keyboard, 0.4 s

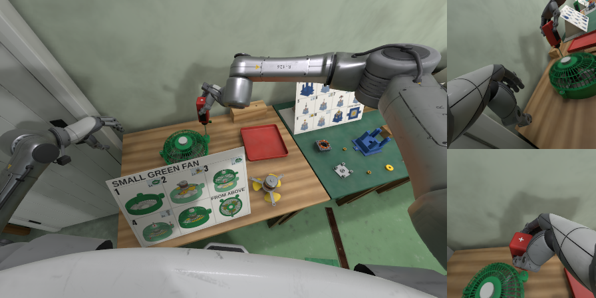R -85 484 531, -60 80 4, 7 1 100, 36, tips 14 24 134, 26 76 135, 7 76 136, -11 76 131. L -418 528 409, 17 94 30, -46 35 -82, 64, tips 12 -11 134, 25 -91 135, 6 -91 135, -11 -91 131. Base. Head 5 56. Camera 730, 0 83 56, 100 0 0

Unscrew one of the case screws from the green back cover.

R> d24 r10 s53 q12 x15 ring -1 -2 0 L> r1 s1
